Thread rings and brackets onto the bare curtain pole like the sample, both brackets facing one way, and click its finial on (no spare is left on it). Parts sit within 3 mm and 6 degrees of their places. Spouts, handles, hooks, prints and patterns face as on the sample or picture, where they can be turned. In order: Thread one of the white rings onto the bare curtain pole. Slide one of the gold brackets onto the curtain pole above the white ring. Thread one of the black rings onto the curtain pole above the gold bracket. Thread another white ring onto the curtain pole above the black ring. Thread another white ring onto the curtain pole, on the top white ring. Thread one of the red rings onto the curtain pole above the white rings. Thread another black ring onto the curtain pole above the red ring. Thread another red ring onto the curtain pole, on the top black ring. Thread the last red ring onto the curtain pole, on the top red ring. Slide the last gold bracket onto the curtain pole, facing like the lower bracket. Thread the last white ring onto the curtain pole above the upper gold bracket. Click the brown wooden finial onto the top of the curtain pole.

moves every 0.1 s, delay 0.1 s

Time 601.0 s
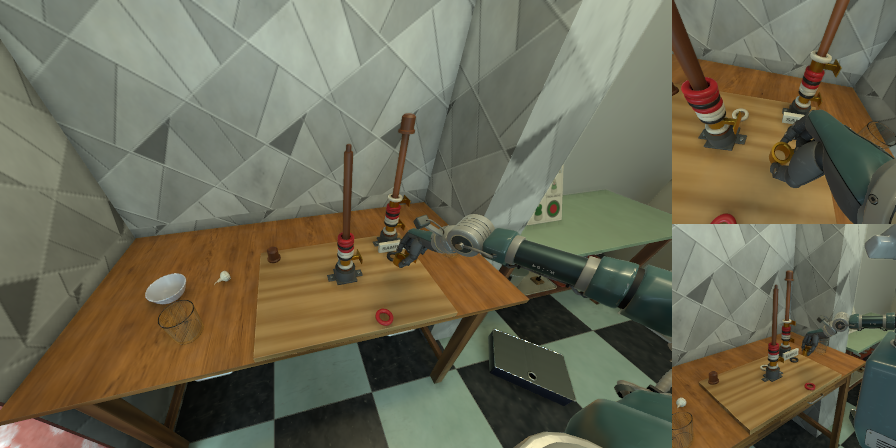C535 R547610366456590502505500600018t515523624i516567625m506544565r490541558l478541552e615559274 E475535

R481448502500506500500t501515497i501487497l500501499
R482448501501506500500i501486496r500501499
R482448501501505500500
R483448501500505499500i502485496m500500499r500501499
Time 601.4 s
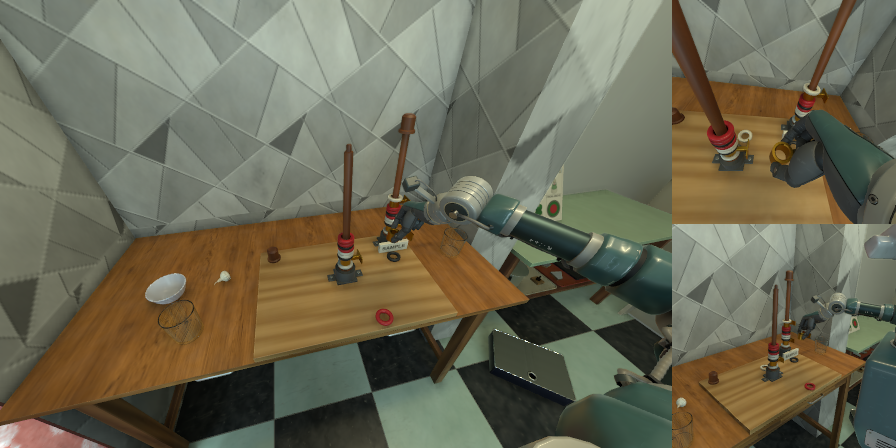C535 R540588368456590507514500599017t515524624i515567625m506545563r490542556l478542551e613558280 E475535

R483448501500505499500
R483447501500504500500
R484447501500504500500
R484447501500504500500e483480521
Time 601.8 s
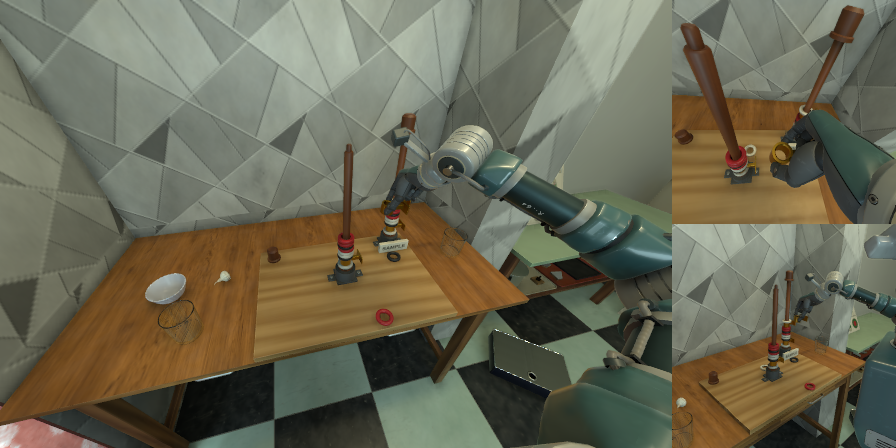C535 R533567369457590509521500598017t515524624i515567625m506545562r490543556l478542551e607555290 E475535

R484447501500504500500e483475520
R484444500501504500500
R483446500500504500500
R482450501500504500500
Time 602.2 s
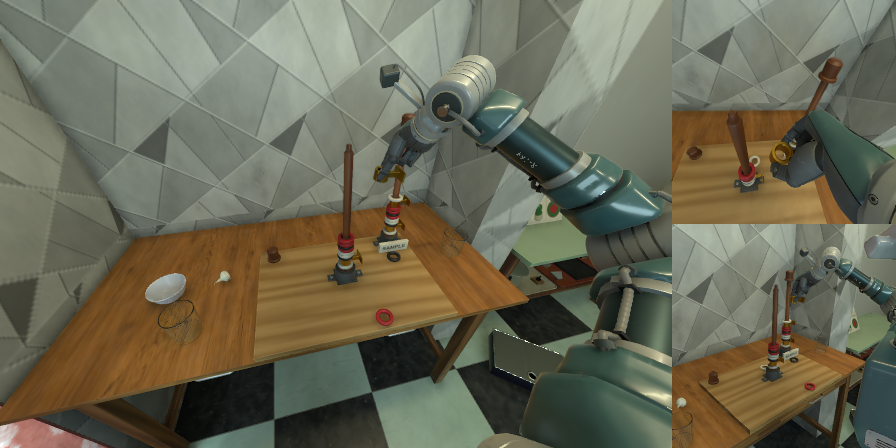C535 R527545370458590511526500597017t515524624i515567625m506545562r490543556l478542551e598545299 E475535

R483456501500503500500
R485465500501502500500
R489476500
R491486500500501500500
